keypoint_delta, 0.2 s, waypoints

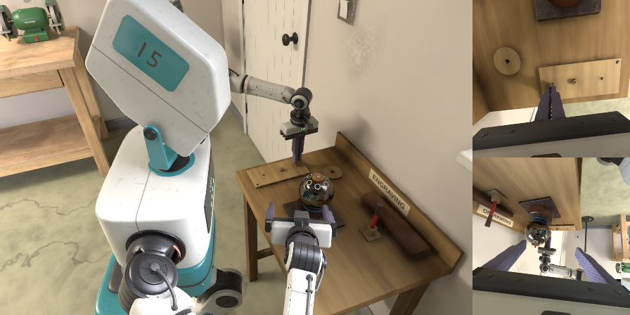R 133 681 611, 12 44 89, -99 0 13, 128. L 193 830 1003, 0 100 0, -94 0 -35, 3. Base. Camera 872, -3 63 78, 100 5 0

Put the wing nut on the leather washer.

R500500500 L501470488505501501497501498
